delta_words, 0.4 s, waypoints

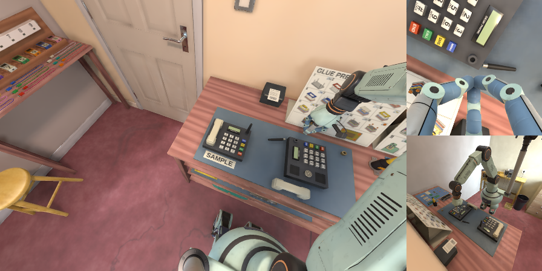R 463 559 332, -1 100 0, -94 -1 35, 0, tips 0 -8 147, 6 3 148, -6 3 147. Base. Camera 1508, 0 88 48, 100 0 0

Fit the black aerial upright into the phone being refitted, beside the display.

R left 43 down 46 away 14 cw 32 open 37t500482499i516510499m484510499 B500500500
